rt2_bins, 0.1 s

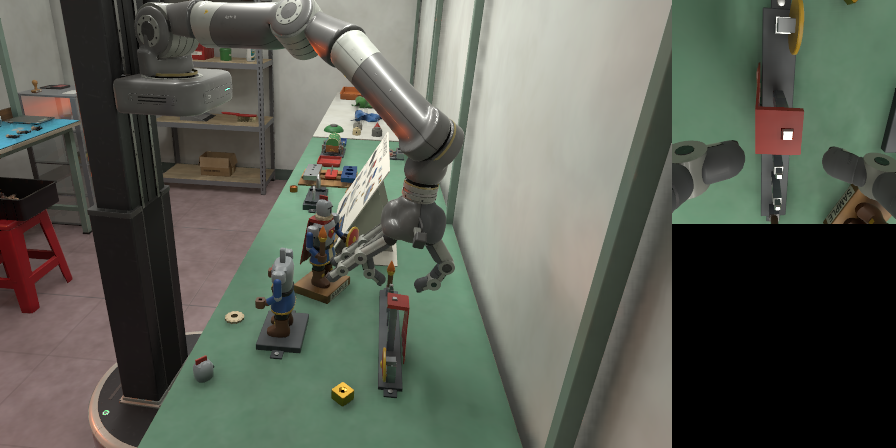R 660 -394 959, -10 0 -100, -99 -5 10, 53, tips 0 -39 161, 30 125 157, 0 37 164, -30 123 158. Camera 639 -1185 1425, -12 91 -41, 99 14 3

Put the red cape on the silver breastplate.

0 128 127 125 128 128 128 166 128 128 128 128 128 128 128 128 128 128 128 128
